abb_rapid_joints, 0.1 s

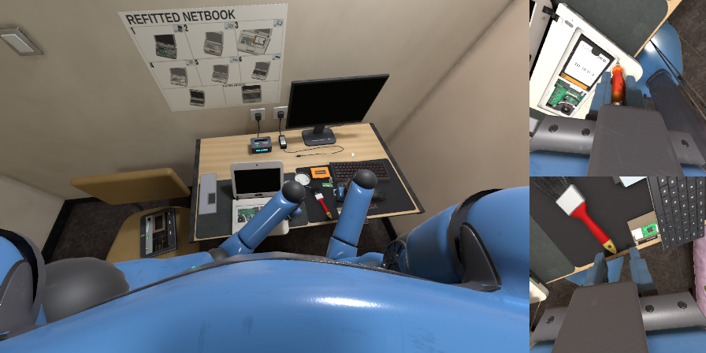R joints 28 -5 115 0 -110 -18, 358 -364 855, -1 1 -100, -18 -98 -1, 32. L joints -53 11 99 0 -110 -10, 327 -116 869, 0 0 -100, -89 -45 0, 20. Torso joints 705. Base. Head -5 60. Camera 97 -6 1614, 49 -4 -87, -8 -100 0
T_ROB_R: MoveAbsJ [28.2,-5.0,115.0,0.2,-110.5,-17.5], vmax, fine, tool0;
T_ROB_R: g_MoveTo 32.4;
T_ROB_L: MoveAbsJ [-53.4,10.6,99.3,-0.2,-110.0,-10.1], vmax, fine, tool0;
T_ROB_L: g_MoveTo 19.6;
Set_torso [705.2];
Set_base [0.0,0.0,0.0];
Set_head [-4.6,60.2];

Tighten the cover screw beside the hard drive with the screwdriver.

T_ROB_L: MoveAbsJ [-53.3,10.6,99.2,0.0,-110.0,16.9], vmax, fine, tool0;
T_ROB_L: g_MoveTo 0.1;
Set_base [0.1,0.0,0.0];
